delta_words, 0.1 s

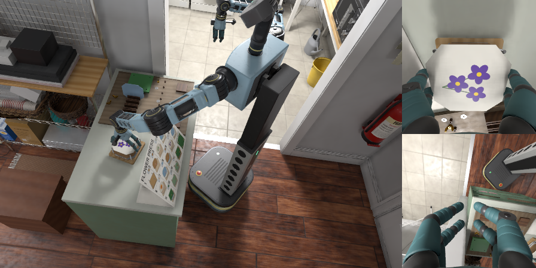R 193 996 1373, 0 100 0, 7 0 -100, 16, tips 19 -16 131, 19 16 131, -19 16 131, -19 -16 131. L -291 1250 758, 1 100 1, -94 0 34, 112, tips 19 72 127, 19 -74 126, -19 -74 126, -19 72 128. Base. Camera 2142, 8 83 56, 100 -9 0

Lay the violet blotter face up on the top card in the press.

R right 0i500500500m500500500r500500500 L down 9 tipaway 0t500496502i500505503m500509504r500492503 B500500500
